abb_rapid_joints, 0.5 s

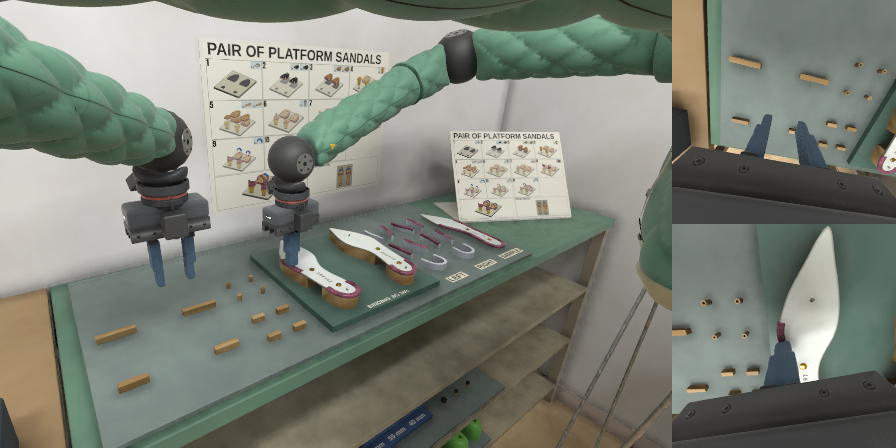R joints 88 12 -113 94 -94 67 -95, 705 138 72, 0 0 -100, -1 -100 0, 0. L joints 91 62 -110 109 83 -72 37, 709 382 131, 0 0 -100, -19 -98 0, 34. Torso joints 786. Camera 172 621 441, 61 -70 -37, -74 -67 4
T_ROB_R: MoveAbsJ [88.0,11.7,-112.5,94.0,-94.3,67.0,-95.4], vmax, fine, tool0;
T_ROB_R: g_MoveTo 0.0;
T_ROB_L: MoveAbsJ [90.9,62.2,-110.0,109.3,83.2,-71.7,37.0], vmax, fine, tool0;
T_ROB_L: g_MoveTo 33.8;
Set_torso [785.7];

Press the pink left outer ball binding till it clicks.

T_ROB_R: MoveAbsJ [86.6,11.1,-113.1,92.5,-95.1,66.2,-95.9], vmax, fine, tool0;
T_ROB_R: g_MoveTo 0.3;
T_ROB_L: MoveAbsJ [90.8,62.0,-110.0,108.9,83.4,-71.6,36.7], vmax, fine, tool0;
